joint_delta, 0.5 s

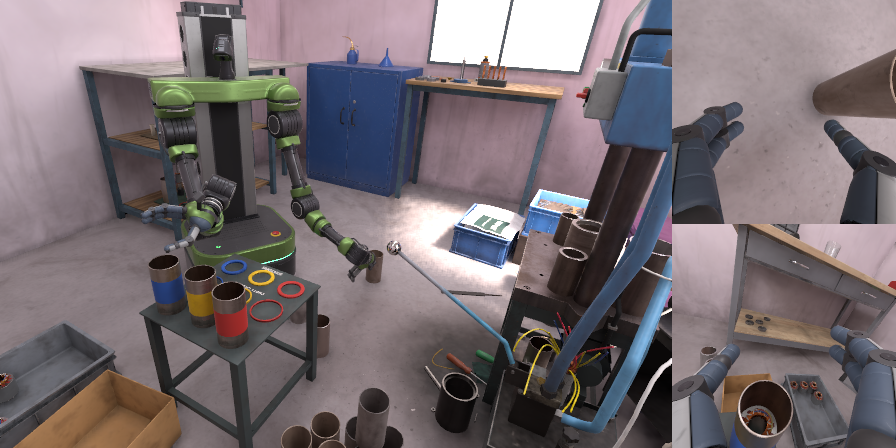R joints -3 31 108 -39 -75 99, 682 -392 642, 27 -96 -5, -88 -27 40, 100, tips 0 -59 145, 12 58 146, -12 58 146. L joints 14 16 63 -55 -93 -105, 432 441 113, -44 16 -88, -4 98 19, 90, tips 0 54 145, 12 -53 147, -12 -53 147. Torso joints 10. Base. Camera 1654 -458 1119, -76 47 -45, 51 86 4

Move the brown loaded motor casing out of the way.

R500500500501499500501t500500500i500500500m500500500 L463520352276613299501t500500500i500500500m500500500 B500500500
